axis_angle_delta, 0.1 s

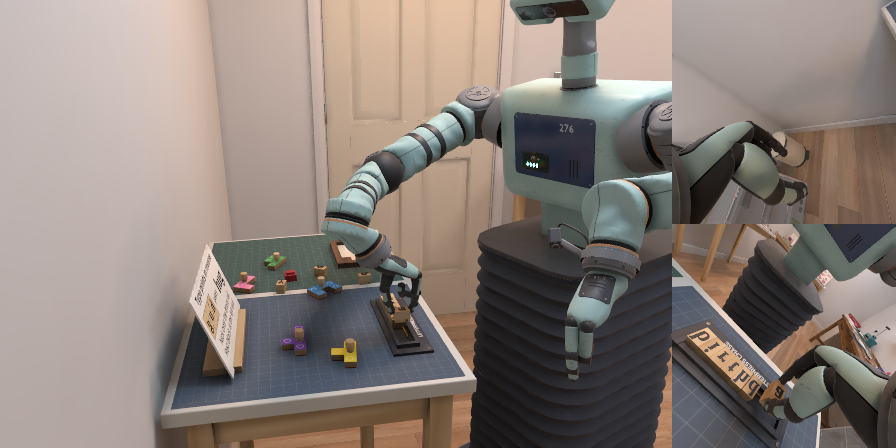R 471 3 59, 0 0 -100, -93 38 0, 13, tips 12 22 105, 13 56 105, 5 38 53. L 446 340 121, 0 0 -100, -91 -42 0, 26, tips 12 -13 104, 12 -66 105, 5 -36 62. Base. Camera 975 689 497, -46 -83 -31, -87 49 -4

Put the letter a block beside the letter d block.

right position: 0.1 0.1 -0.2; rotation: 0.76 -0.15 0.63 0.4; gripper: 0.0; thumb: 0.1 1.5 -0.4; index: 0.2 -1.3 -0.4; middle: 0.0 0.0 0.0
left position: 0.0 -0.1 0.0; rotation: 0.95 -0.07 -0.31 0.1; thumb: 0.0 0.0 0.0; index: 0.0 0.0 0.0; middle: 0.0 0.0 0.0
base: 0.0 0.0 0.0
